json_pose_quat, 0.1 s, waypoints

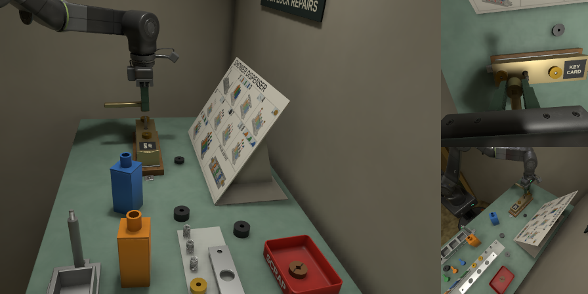R 595 372 136, 2 0 -100, -1 -100 0, 25. Camera 551 -613 498, 25 86 -45, 97 -24 8
{"arm": {"position": [0.595, 0.372, 0.136], "rotation": [0.001, -1.000, 0.007, -0.009], "gripper": 0.025}}

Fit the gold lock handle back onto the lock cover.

{"arm": {"position": [0.595, 0.349, 0.137], "rotation": [-0.002, -1.000, 0.011, 0.001], "gripper": 0.000}}
